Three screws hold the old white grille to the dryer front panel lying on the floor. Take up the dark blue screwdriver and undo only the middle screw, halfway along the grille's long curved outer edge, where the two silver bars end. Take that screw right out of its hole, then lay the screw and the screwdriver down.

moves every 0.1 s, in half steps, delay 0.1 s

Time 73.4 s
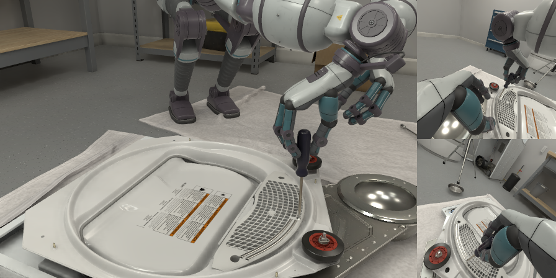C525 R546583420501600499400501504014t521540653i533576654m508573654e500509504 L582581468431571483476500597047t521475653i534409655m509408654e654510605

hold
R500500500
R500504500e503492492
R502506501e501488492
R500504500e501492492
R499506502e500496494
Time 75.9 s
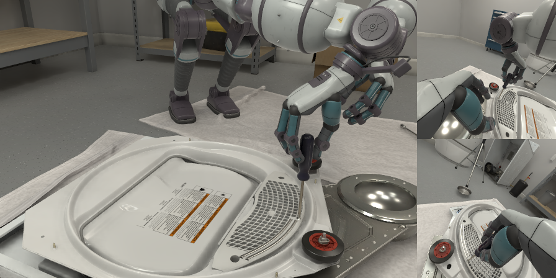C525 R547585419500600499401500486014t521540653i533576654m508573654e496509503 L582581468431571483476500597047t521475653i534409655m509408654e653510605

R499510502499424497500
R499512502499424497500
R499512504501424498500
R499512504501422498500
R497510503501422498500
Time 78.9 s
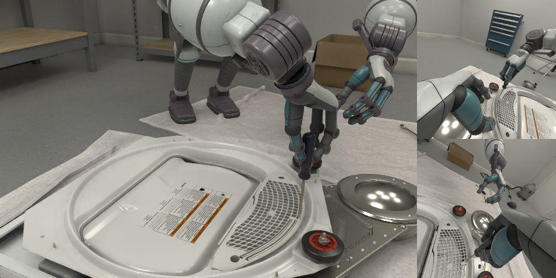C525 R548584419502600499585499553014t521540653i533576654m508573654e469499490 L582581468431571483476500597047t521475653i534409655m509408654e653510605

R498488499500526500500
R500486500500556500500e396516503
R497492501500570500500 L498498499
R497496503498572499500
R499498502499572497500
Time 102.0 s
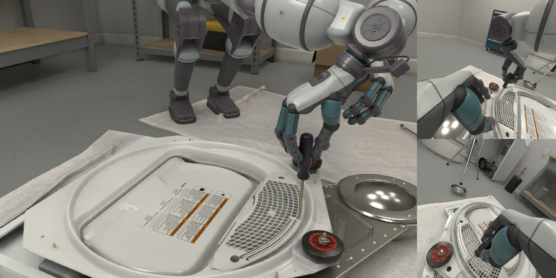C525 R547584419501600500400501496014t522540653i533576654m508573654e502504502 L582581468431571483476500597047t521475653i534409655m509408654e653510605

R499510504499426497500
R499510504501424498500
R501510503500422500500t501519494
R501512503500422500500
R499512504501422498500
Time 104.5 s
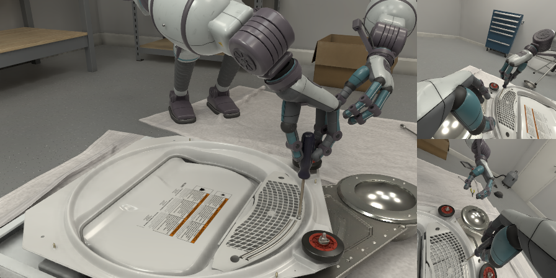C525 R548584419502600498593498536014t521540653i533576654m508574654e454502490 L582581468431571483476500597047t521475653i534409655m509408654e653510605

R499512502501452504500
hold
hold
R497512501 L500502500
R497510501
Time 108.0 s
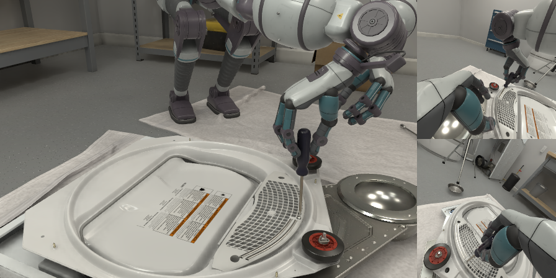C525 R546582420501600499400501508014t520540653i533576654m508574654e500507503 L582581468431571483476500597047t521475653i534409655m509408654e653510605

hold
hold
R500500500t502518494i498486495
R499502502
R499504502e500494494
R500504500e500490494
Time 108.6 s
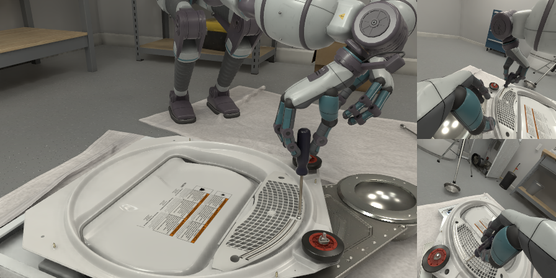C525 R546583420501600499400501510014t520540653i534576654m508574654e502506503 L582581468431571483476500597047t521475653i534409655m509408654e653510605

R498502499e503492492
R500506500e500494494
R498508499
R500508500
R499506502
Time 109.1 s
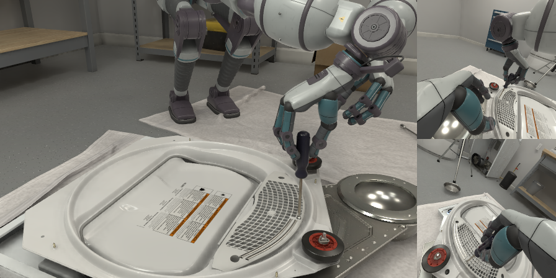C525 R546584420501600499400501510014t520540653i534576654m508574654e501504502 L582581468431571483476500597047t521475653i534409655m509408654e653510605

R500500500
hold
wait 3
Rt503518494i497486495
R499502502
R499508502
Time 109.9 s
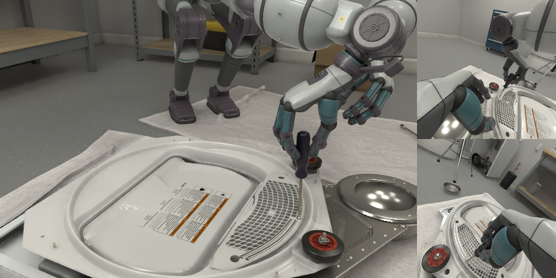C525 R546584420501600499400501510014t520540653i534575654m508574654e501504502 L582581468431571483476500597047t521475653i534409655m509408654e653510605

R503510499
R505508497
R506508496
R506510496
R506508496500488500500
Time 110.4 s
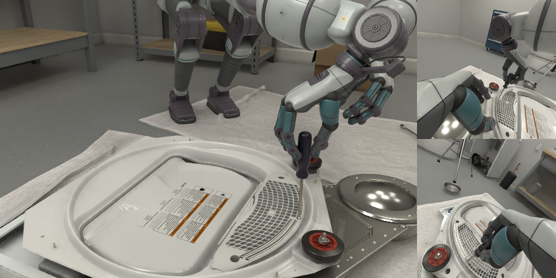C525 R547584419501600499400501510014t521540653i534575654m508573654e504502502 L582581468431571483476500597047t521475653i534409655m509408654e653510605

R504508499500464500500
R500510500500442500500
R499510502501428498500
R499512502501424498500
R499510502501424498500
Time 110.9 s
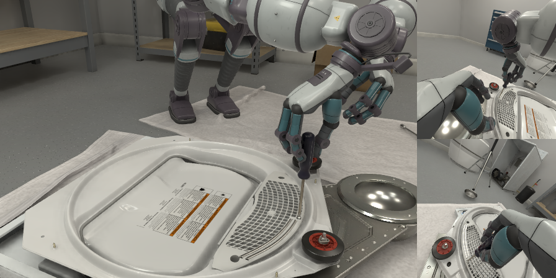C525 R548584419500600499404500473014t521540653i534575654m508573654e490510501 L582581468431571483476500597047t521475653i534409655m509408654e653510605

R501510503501422498500
R499512502501422498500
R499512504501422498500
R499512504501424498500
R499510504501424498500
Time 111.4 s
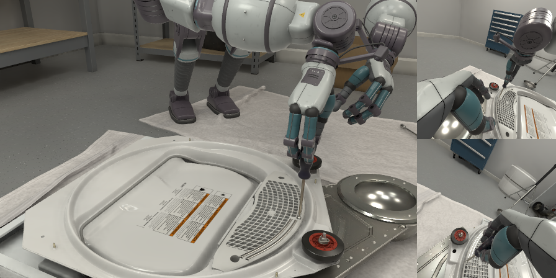C525 R548584419499600499443499418014t521540653i534575654m508573654e464516499 L582581468431571483476500597047t521475653i534409655m509408654e653510605

R499512504503422497500
R497512503503422497500
R497512503501422498500
R499512504501422498500t504519494
R499512504503422499500
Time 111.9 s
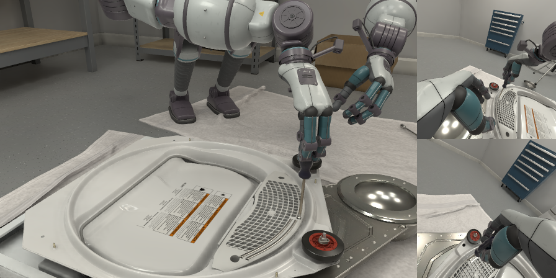C525 R548584419500600498510498400014t521540653i534575654m508573654e443513498 L582581468431571483476500597047t521475653i534409655m509408654e653510605

R496512501503424499500
R496512501503424499500
R496512501503424499500
R496512501503424499500
R496512499505426497500
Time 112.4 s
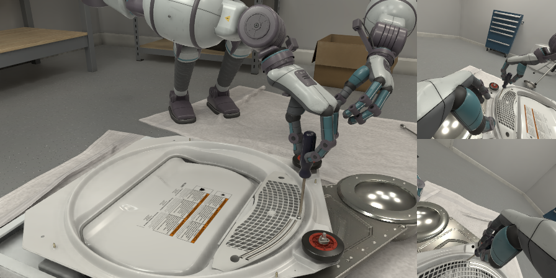C525 R548584419500600498572498430014t522540653i534575654m508573654e433505494 L582581468431571483476500597047t521475653i534409655m509408654e653510605

R498512499507428498500
R498512499504424499500
R496512499500418500500
R497512501499418502500
R499512502499420502500
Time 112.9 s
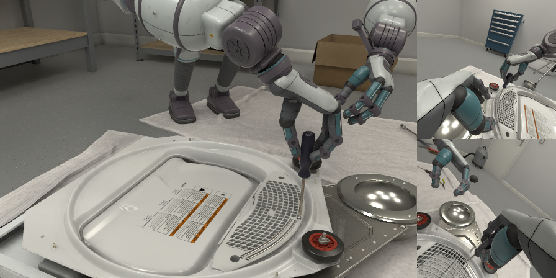C525 R548584419501600499600499491014t522540653i534575654m508573654e441502491 L582581468431571483476500597047t521475653i534409655m509408654e653510605

R500512500501422503500
R498512499501424503500
R500512500501436503500
R499512502501462503500
hold
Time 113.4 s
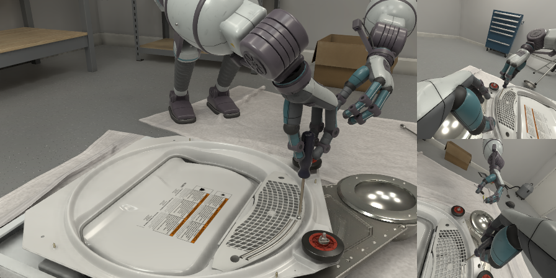C525 R548584419503600499583498555014t522540653i534575654m508573654e470498489 L582581468431571483476500597047t521475653i534409655m509408654e653510605

hold
R497512501 L500502500
R497508501t502519494
R497498501
R498488499499508502500
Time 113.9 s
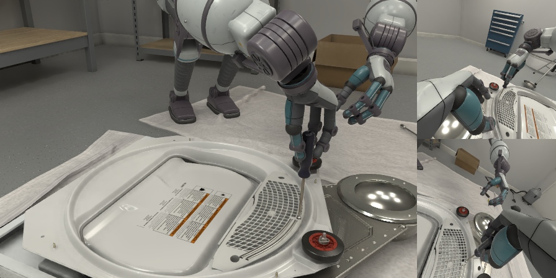C525 R548584419502600500580499560014t522540653i534575654m508573654e474497489 L582581468431571483476500597047t521475653i534409655m509408654e653510605

R500486500499534502500
R497486501498558499500e374522500
R497492503499570497500e369522507
R499496502499574497500e387516511
R501498503499574497500
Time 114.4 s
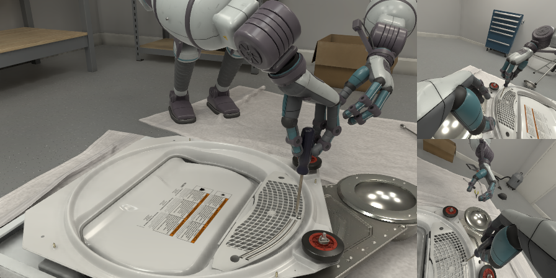C525 R547581419500600499596501529014t521540653i534575654m508573654e453500489 L582581468431571483476500597047t521475653i534409655m509408654e653510605

R499498502499570496500 L500500500
R499498502499562496500
R499500502499558497500
R499500502499558497500
R499498502499558497500
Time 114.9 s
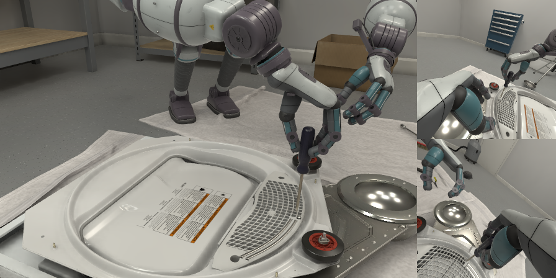C525 R547581419500600499595500469014t521540653i534575654m508573654e434501492 L582581468431571483476500597047t521475653i534409655m509408654e653510605

R499498502498558499500 L498500499
R502498501498558499500
R500500500498562499500
R500500500500570500500
R502500501500582500500
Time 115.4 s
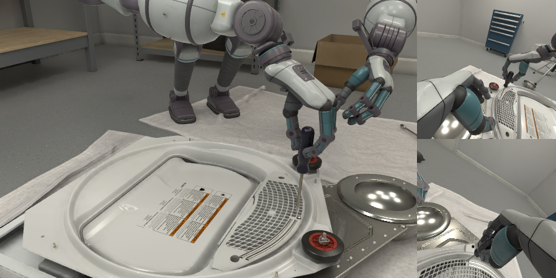C525 R547581420500600499565499424014t521540653i534575654m508573654e431505495 L582581468431571483476500597047t521475653i534409655m509408654e653510605

R502498501497592501500e557546519
R500498500497604501500 L502500501
R500498500499612502500e606536512
R500500500499616502500
R500500500499616504500e639516512
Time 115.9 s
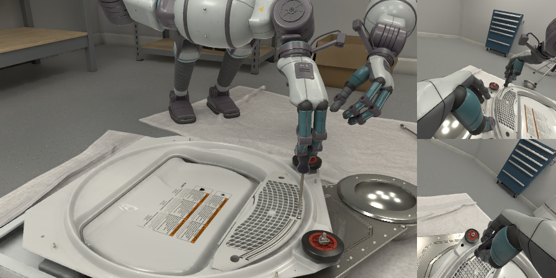C525 R547581420502600500484500401014t521540653i534575654m508573654e447517500 L582581468431571483476500597047t521475653i534409655m509408654e653510605

R499502502501616504500
R499500502501614503500 L498500499
R501502504501610503500e648466511
R501502503501602503500 L500500500
R501498503501584503500
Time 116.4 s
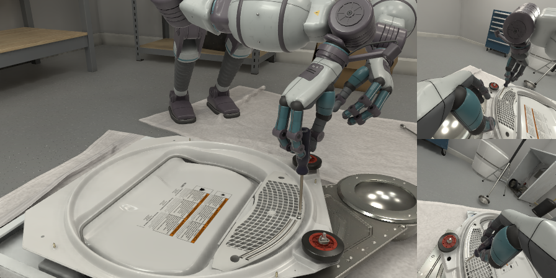C525 R546582420502600499407502464014t521540653i534575654m508573654e483517504 L582581468431571483476500597047t521475653i534409655m509408654e653511605

R500500506504562501500e581438491
R499500504502534501500
hold
R501498503501500503500
hold
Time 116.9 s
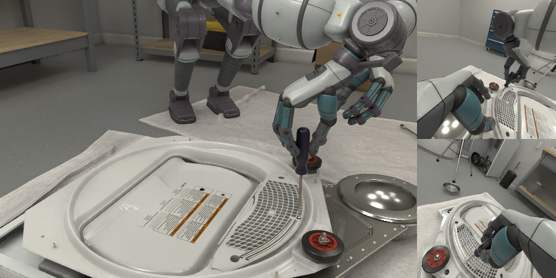C525 R546582420502600499401502510014t521540653i534575654m508573654e500506503 L582581468431571483476500597047t521475653i534409655m509408654e653510605

hold
R498500499 L500500500
hold
hold
R502500501
R503504499
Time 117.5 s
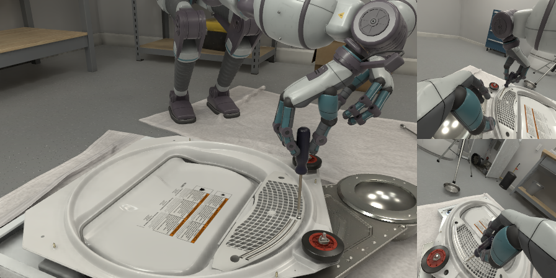C525 R546582420501600500400501510014t521540653i534575654m508573654e501506503 L582581468431571483476500597047t521475653i534409655m509408654e653511605

R503506499e504488495
R503506499e500488494
R501504498e499492496
R500506500e499496497
R500508500e501494498
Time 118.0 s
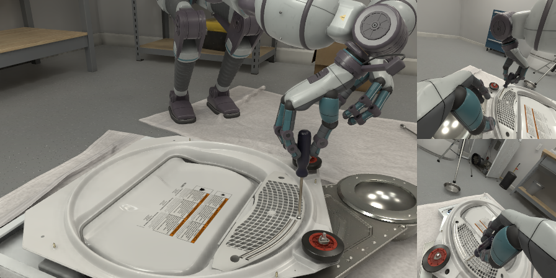C525 R547583420501600499400501510014t521540653i534575654m508573654e502503502 L582581468431571483476500597047t521475653i534409655m509408654e653511605

R500506500e501494498
R500500500e500502500
hold
hold
hold
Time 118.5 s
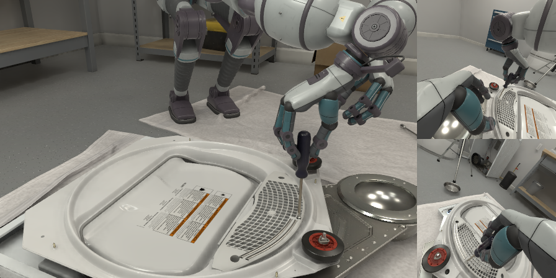C525 R546584420501600500400501510014t521540653i534575654m508573654e502503502 L582581468431571483476500597047t521475653i534409655m509408654e653511605

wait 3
R500506500
R500510500
R503508499
R505508497
R506510496
R505510497501496498500
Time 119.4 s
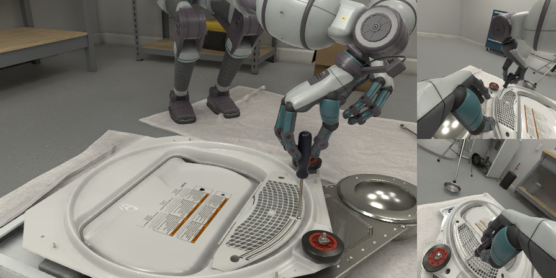C525 R547584419501600499400501510014t521540653i534575654m508573654e504502502 L582581468431571483476500597047t521475653i534409655m509408654e653511605

R503508499501474498500
R500510500498448499500
R500510500498432499500
R501510503501426498500
R499512502501424498500
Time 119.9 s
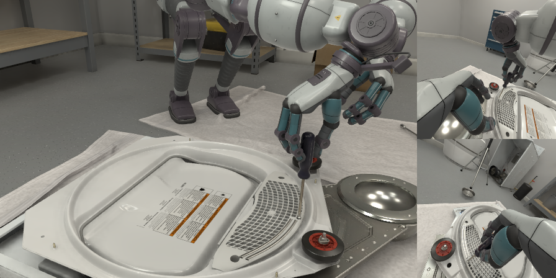C525 R548584419501600499402500478014t522540653i534575654m508573654e491509501 L582581468431571483476500597047t521475653i534409655m509408654e653511605

R499512504501422498500
R499510504501422498500
R499510504501422498500
R499512504501424498500
R499512504501424496500
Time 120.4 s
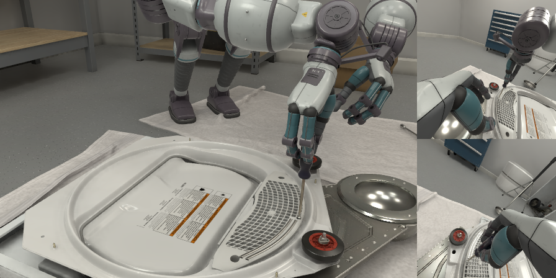C525 R548584419500600499439500421014t522540653i534575654m508573654e465515499 L582581468431571483476500597047t521475653i534409655m509408654e653511605

R499512502501422496500
R499512502501422498500
R499512504503422499500
R497510503503422499500
R495512503503422499500
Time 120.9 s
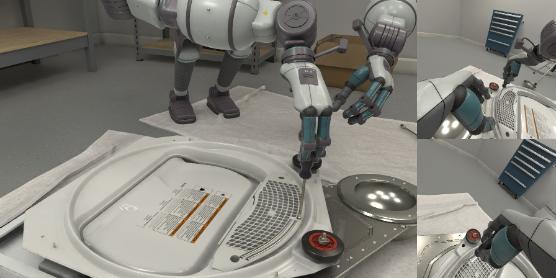C525 R548583419500600499504499400014t522540653i534575654m508573654e444513497 L582581468431570483476500597047t521475653i534409655m509408654e653511605

R497512503503422497500
R497512503503424497500
R497512501503424499500
R497512501503424499500
R496512501503424499500
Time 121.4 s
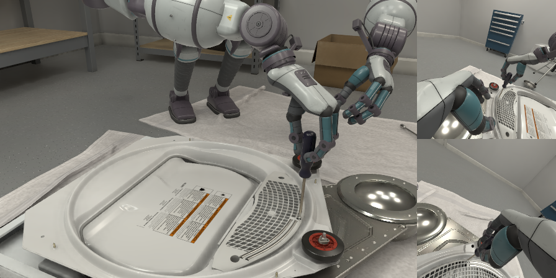C525 R548583419500600499568500426014t522540653i534575654m508573654e433506494 L582581468431571483476500597047t521475653i534409655m509408654e653511605

R496512501505426497500
R496512501504424499500
R496512499500420500500
R500512500500420500500
R499512502502422501500
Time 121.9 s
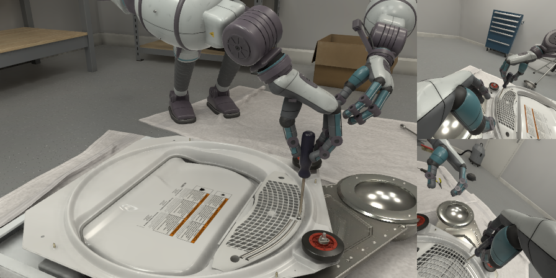C525 R548583419501600499599499487014t522540653i534575654m508573654e440502491 L582581468431571483476500597047t521475653i534409655m509408654e653511605

R499512502501422503500
R497514501501424503500
R498512499501428504500
R497512501501450504500
Rt501519494
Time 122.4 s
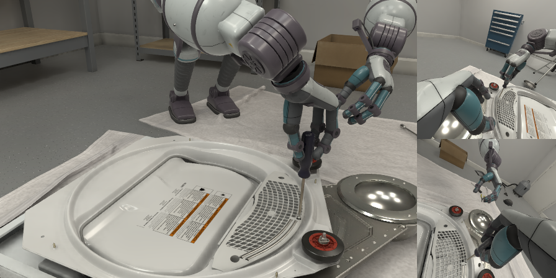C525 R548584419502600499585499552014t521540653i534575654m508573654e469499489 L582581468431571483476500597047t521475653i534409655m509408654e653511605

hold
L500502500
R497510501499500502500 Lt500499500i500501500m500501500
R496500501 L500502500
R496486501
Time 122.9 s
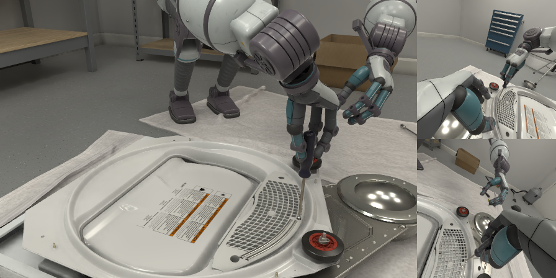C525 R548584419501600500580499560014t521540653i534575654m508573654e475497489 L582581468431570483476500597046t521475653i534409655m509408654e653511605

R501472504502506501500
R499460508507514498500
R494474517515528494500e431510498
R494492525521544492500
R491506535528554490500
